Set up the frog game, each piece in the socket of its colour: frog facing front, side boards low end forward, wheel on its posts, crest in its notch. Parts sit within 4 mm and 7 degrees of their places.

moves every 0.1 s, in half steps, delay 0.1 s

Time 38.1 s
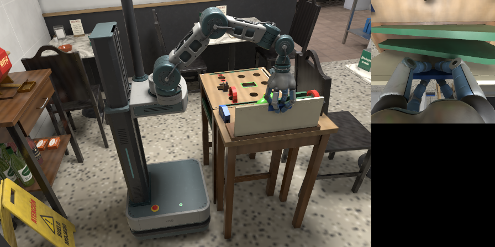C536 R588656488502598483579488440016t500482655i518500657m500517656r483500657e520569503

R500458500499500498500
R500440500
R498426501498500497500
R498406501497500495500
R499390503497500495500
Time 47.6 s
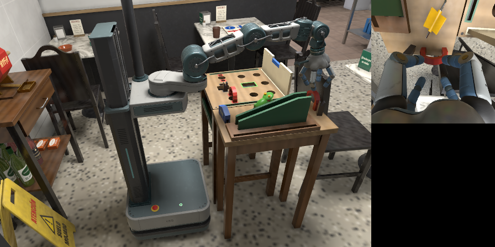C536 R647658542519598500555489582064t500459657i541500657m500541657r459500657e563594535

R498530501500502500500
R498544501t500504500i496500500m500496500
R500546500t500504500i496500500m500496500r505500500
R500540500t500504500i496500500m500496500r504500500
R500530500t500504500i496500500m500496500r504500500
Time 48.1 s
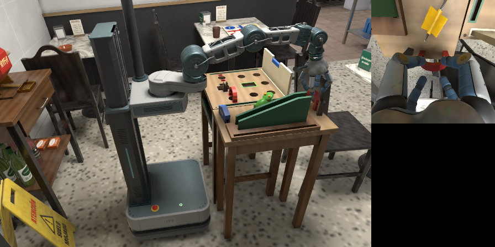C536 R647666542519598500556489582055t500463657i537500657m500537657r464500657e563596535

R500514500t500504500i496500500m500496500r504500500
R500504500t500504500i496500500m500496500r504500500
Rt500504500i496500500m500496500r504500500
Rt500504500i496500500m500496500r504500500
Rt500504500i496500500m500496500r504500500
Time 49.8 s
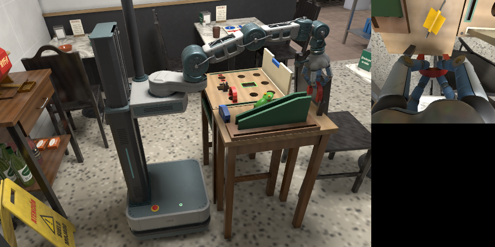C536 R647654542518598500556489582030t500476656i525500656m500525656r475500656e563593536

R450394545
R431416562
R415442575
R409464584498502501500e426438518
R404484587e429454516
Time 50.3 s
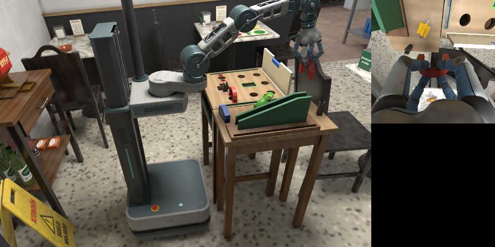C536 R634630555519598500556489582030t500476656i525500656m500525656r475500656e551574541

R404498587e432460514
R404506587501502502500
R405510589
R407512588
R406514586
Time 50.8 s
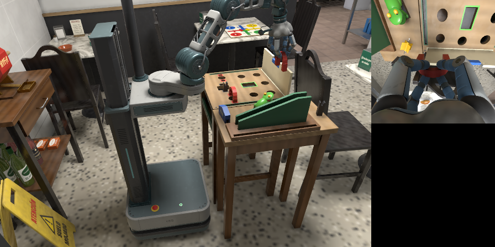C536 R608630577519598499558489581030t500476656i525500656m500525656r475500656e533564544

R406514586501500502500
R406514586
R407512588501502502500
R405514589
R407516588e471508536
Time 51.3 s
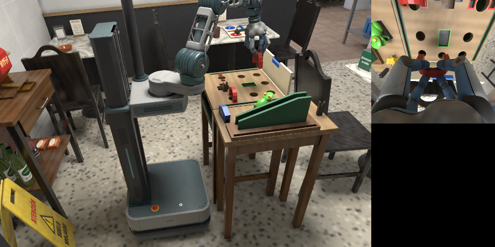C536 R584635600518598500558489580030t500476656i525500656m500525656r475500656e522560550

R408520585500500500500e472510540
R408526582t500519491i470499482r530499483
R409532584
R413544582
R418556576501502502500
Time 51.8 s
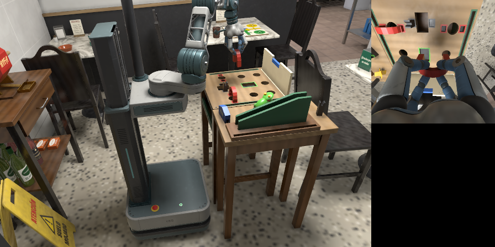C536 R559641622519598499559489580030t500476656i525500656m500525656r475500656e514562562

R430572565
R445582551i469499482r530499483
R467576529
R484562513i469499482r530499483
R496540501i469499482r530499483
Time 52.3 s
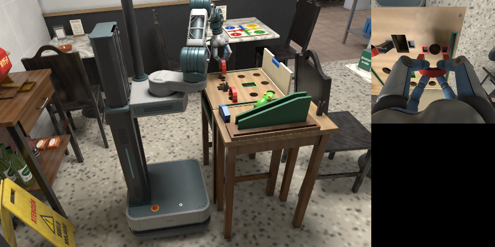C536 R543660637518598499560490580030t500476656i525500656m500525656r475500656e511569575

R501520497i469499482r530499483
R502504499i469499482r530499483
Ri469499482r530499483
Ri469499482r530499483
Ri469499482r530499483
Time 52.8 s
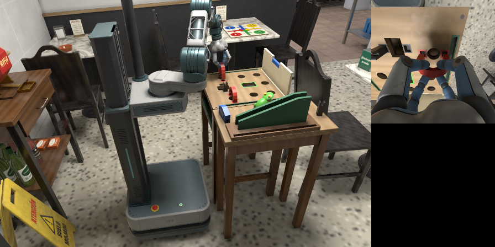C536 R542667638518598499560490580030t500476656i525500656m500525656r475500656e511571577

Ri469499481r530498483
R500504500499500503500i469498481r530498483
R503514501500502507500i469498481r530498483
R504524499498502508500i469498481r530498483e514518507
R502528499i469498481r530498483e508520504
R500526500i469498481r530498483
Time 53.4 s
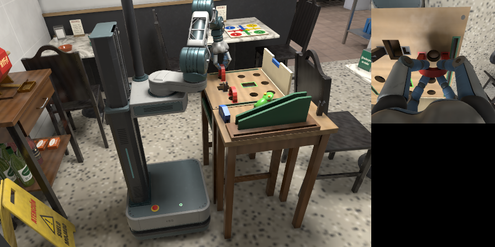C536 R543671638514599498561493579030t500476656i525500656m500525656r475500656e513573578

R500522500i469498481r530498483
R500516500i469498481r530498483
Ri469498481r530498483
Ri469498482m500471484r530498483
R499500498i469498481r530498483
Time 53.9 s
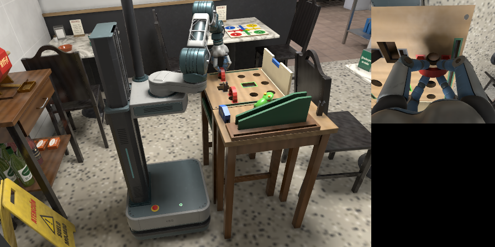C536 R543675638514599499561493579030t500476656i525500656m500525656r475500656e514576579

Ri469498481r530498483
R499502498t500514493i476498487m500478489r523498488
R500500500t500505498i491499497m500492497r508499497
Rt500499500i501500500m500501500r499500500
Rt500497500i503500500m500503500r497500500
Rt500495500i505500500m500505500r496500500
Rt500492500i508500500m500508500r492500500
Rt500491501i509500500m500509500r491500500
Rt500495501i506500501m500506501
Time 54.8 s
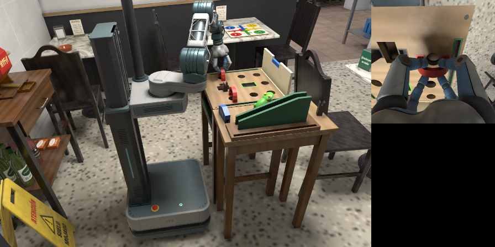C536 R543675638514599498561493579042t500469656i530500657m500530656r470500657e514576579

R502488499t500489501i512500501m500512501r488500501
R502470499t500479501i521500501m500521501r479500501
R503452493500502500500t500471500i529500500m500529500r471500500
R506444484501506502500m500523500r477500500
R517446457503514501500
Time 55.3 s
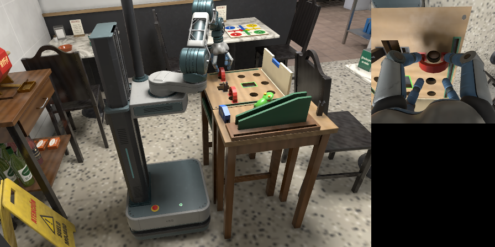C536 R543670637514599499561493579088t500445658i553500658m500553658r447500658e513573577

R531454424504524502500
R539464400505532504500
R543474388503538505500
R545480384503540505500
R547484383503540505500
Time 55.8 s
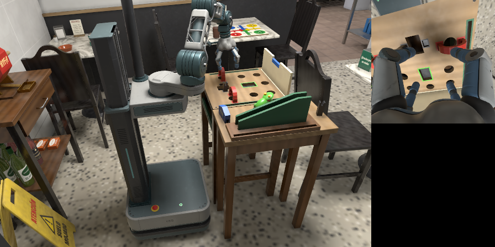C536 R551659617511599499578492563113t500434657i566500658m500566658r434500658e514564559

R549486381503538505500e498490420
R549486381503538505500e498494425
R546486381503538505500e499490429
R547488383503540505500
R548486384502540503500
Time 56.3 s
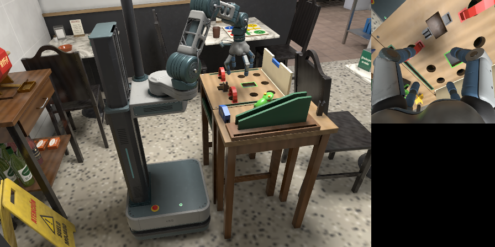C536 R564655586507600500595494531113t500434657i566500658m500566658r434500658e514560539

R547486383501540504500
R547486383501538504500
R547488383501538504500
R546492385502538503500
R544502389501538504500
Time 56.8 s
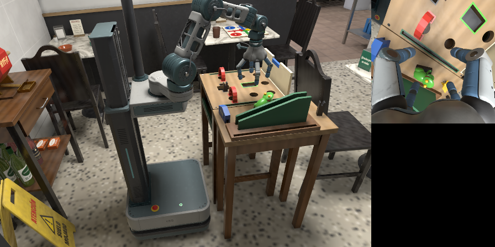C536 R576651556503600500600497496113t500434657i566500658m500566658r434500658e516559524

R537514408501532504500
R526524435499522503500
R515526464500512500500
R507522486
R502514496
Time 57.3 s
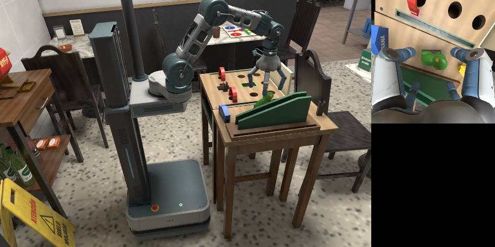C536 R585655535500600501596500472113t500434657i566500658m500566658r434500658e521561516

hold
hold
hold
R500518500498500501500t500506500i495500500m500495500r505500500e507512503
R500540500e512520504
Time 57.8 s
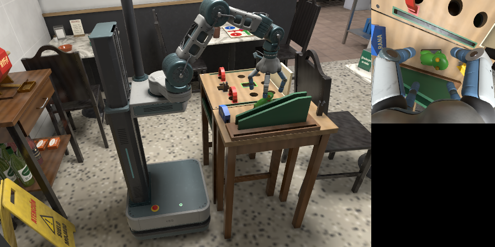C536 R585657535500600501596500471113t500434657i566500658m500566658r434500658e522562516

R500560500498500501500i495500500
R498568501t500505500i495500500m500495500r505500500
R498572501t500505500i495500500m500495500r505500500
R500570500t500505500i495500500m500495500r505500500
R500556500t500505500i495500500m500495500r505500500
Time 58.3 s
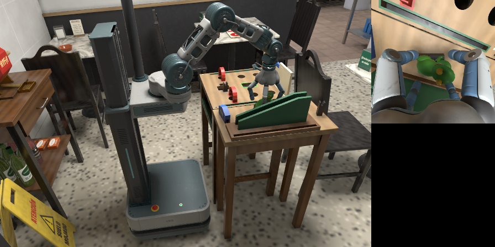C536 R585674535499600499596501471097t500443657i559500658m500559658r441500658e527568518

R500538500t500505500i495500500m500495500r505500500
R500518500t500505500i495500500m500495500r505500500
Rt500505500i495500500m500495500r505500500
R500500500t500505500i495500500m500495500r505500500
Rt500500501i495500500m500495500r505500500
